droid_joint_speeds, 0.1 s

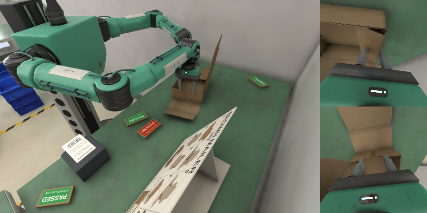R joints 87 8 -86 73 86 -93 -19, 647 40 866, 0 0 -100, -99 11 0, 59. L joints 88 53 -92 105 66 -64 46, 673 262 861, 49 -10 -86, 21 98 1, 38. Torso joints 516. Base. Camera 741 -626 1339, -26 71 -66, 95 29 -7

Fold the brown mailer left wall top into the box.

[0.00, 0.00, 0.00, 0.00, 0.00, 0.00, 0.00, 0.45, 0.00, 0.00, 0.00, 0.00, 0.00, 0.00, 0.00, 0.66, 0.000, 0.000, 0.000, 0.00]
